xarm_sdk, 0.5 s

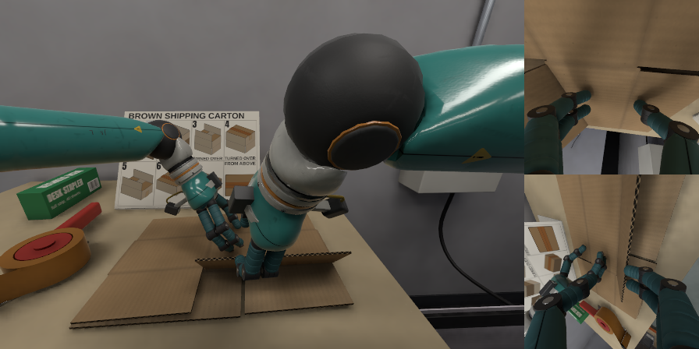R 449 20 107, 53 30 -80, -81 -12 -58, 38, tips 0 -29 145, 12 25 146, -12 28 147. L 567 58 33, -5 -55 -84, 100 3 -9, 60, tips 0 40 145, 12 -36 146, -12 -38 147. Base. Head 0 20. Camera 200 0 298, 94 0 -34, 0 -100 0
right.set_servo_cartesian([448.8, 20.1, 107.3, -144.1, 10.2, -74.3])
right.set_gripper_position(258)
right.move_thumb(0.0, -28.8, 145.5)
right.move_index(11.5, 25.1, 145.8)
right.move_middle(-11.5, 27.9, 146.7)
left.set_servo_cartesian([567.4, 58.1, 33.0, -174.1, 32.9, 95.1])
left.set_gripper_position(405)
left.move_thumb(0.0, 40.1, 145.3)
left.move_index(11.5, -36.5, 146.2)
left.move_middle(-11.5, -37.7, 146.8)
base.move(0.0, 0.0, 0.0)
head.move(-0.1, 20.1)

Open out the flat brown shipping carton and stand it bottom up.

right.set_servo_cartesian([419.4, 18.7, 77.9, -147.2, 6.5, -81.7])
right.set_gripper_position(249)
right.move_thumb(0.0, -28.4, 145.6)
right.move_index(11.5, 25.4, 146.3)
right.move_middle(-11.5, 27.6, 146.7)
left.set_servo_cartesian([565.3, 59.1, 24.2, -174.1, 32.5, 95.0])
left.set_gripper_position(398)
left.move_thumb(0.0, 38.2, 145.3)
left.move_index(11.5, -39.1, 147.4)
left.move_middle(-11.5, -38.0, 146.8)
base.move(-0.1, 0.2, 0.0)
